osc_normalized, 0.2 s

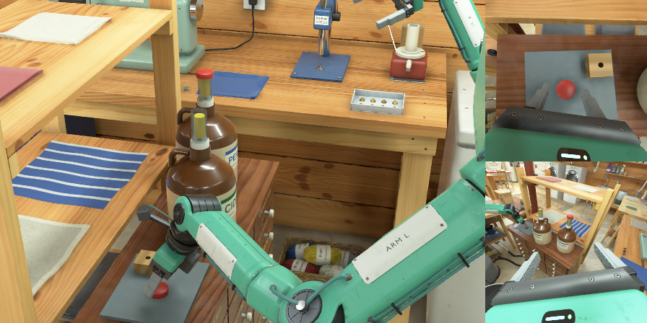R 393 -543 436, 80 48 -36, 59 -76 28, 110. L 717 133 43, 45 -7 -89, -19 -98 -2, 65. Base. Camera 268 1175 928, 22 -85 -48, -97 -25 0

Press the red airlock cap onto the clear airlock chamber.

[0.000, 0.000, 0.000, 0.000, 0.000, 0.000, -1.00, 0.003, 0.001, -0.012, 0.000, 0.000, 0.000, -0.18, 0.000, 0.000, 0.000]
